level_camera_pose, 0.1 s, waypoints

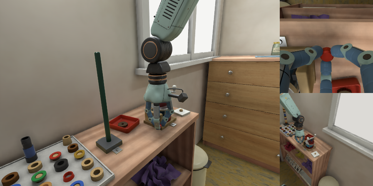R 53 246 443, 1 100 0, -96 1 -28, 15, tips 0 -15 146, 14 8 146, -14 7 146. Base. Camera 289, -1 28 96, 100 5 0
R513562361501600500404501472015t500500500i500500500m500500500 B500500500

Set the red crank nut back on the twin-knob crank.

R516542368501600500410501456001t500512494i484492491m516491491
